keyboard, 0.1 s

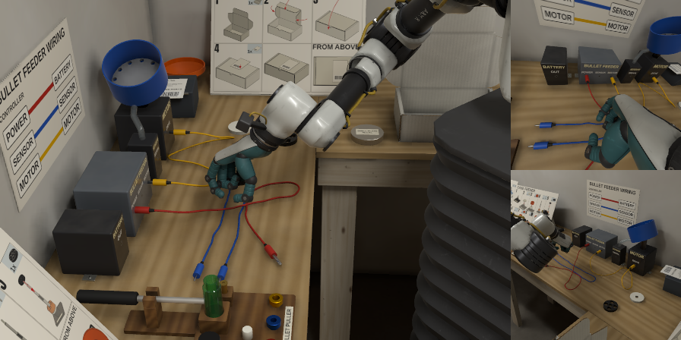R -77 723 1040, -13 92 -36, -79 12 60, 14, tips 17 27 107, 17 67 108, 7 44 74, -10 40 66, -21 40 59. Base. Camera 809, -2 53 85, 100 4 0

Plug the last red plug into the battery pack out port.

> d10 s2 i1 q4 x1
